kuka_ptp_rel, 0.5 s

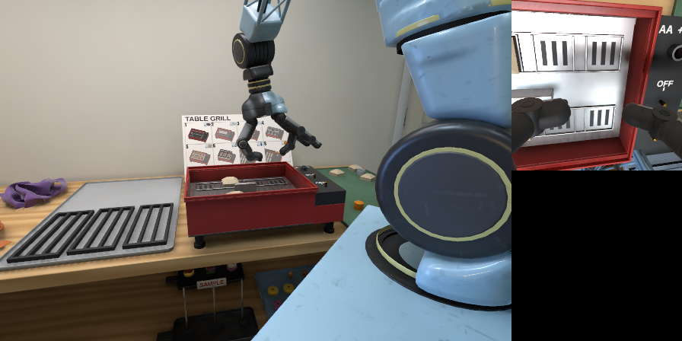R joints 3 12 -25 124 -7 48 108, 470 -251 187, -13 -13 -98, -64 -74 19, 48, tips 0 -37 159, 30 119 162, 0 35 161, -30 124 157. Torso joints 456. Base. Camera 66 360 372, 57 -76 -30, -80 -60 0

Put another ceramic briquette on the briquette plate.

PTP_REL {A1 13.92, A2 6.00, A3 0.40, A4 -6.71, A5 5.04, A6 -1.79, A7 -17.45}
GRIP(48.2)
